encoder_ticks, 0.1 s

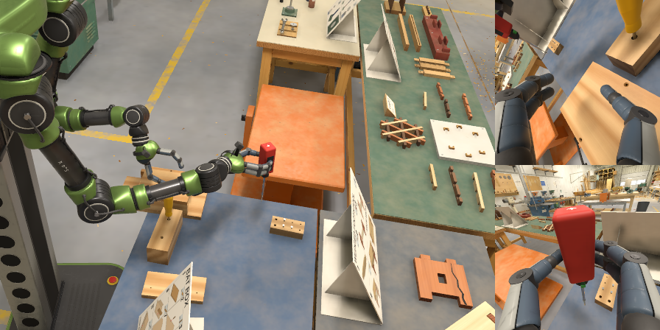R joints -15 13 86 71 -44 25, 726 24 1050, 96 26 -14, 26 -96 0, 36, tips 0 -26 145, 12 26 146, -12 27 146. L joints -9 -26 129 28 -88 12, 412 82 935, 75 -36 -55, -66 -35 -67, 70, tips 0 44 146, 12 -43 146, -12 -43 146. Torso joints 677. Base. Camera 454 -1262 2108, 13 76 -64, 99 -9 9
1881,2195,3032,2854,1552,2336,36,0,-26,145,12,26,146,-12,27,146,1943,1751,3515,2367,1050,2179,70,0,44,146,12,-43,146,-12,-43,146,677,0,0,2048

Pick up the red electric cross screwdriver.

1840,2120,3151,2812,1513,2384,21,0,6,131,12,-2,135,-12,-3,134,1953,1740,3516,2417,1065,2301,70,0,44,146,12,-42,146,-12,-43,147,677,0,0,2048
